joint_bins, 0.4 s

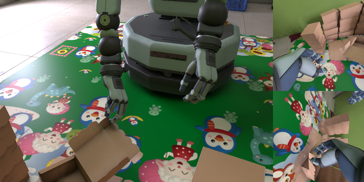R joints 117 -9 4 93 -9 18 -55, 587 -95 149, 34 -30 -89, 56 82 -6, 17, tips 12 25 105, 20 54 105, 5 55 105, -8 34 51. L joints 126 17 39 106 39 12 37, 561 108 256, 11 -42 -90, -82 -55 16, 23, tips 13 -21 104, 20 -57 105, 5 -57 105, -9 -34 56. Torso joints 38. Camera 1069 148 590, -79 -27 -55, -32 95 0

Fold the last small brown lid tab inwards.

165 137 124 168 117 130 119 70 128 128 128 128 128 128 128 128 128 128 128 129 98 122 135 95 125 129 168 56 127 129 129 128 127 129 128 128 129 128 128 128 128
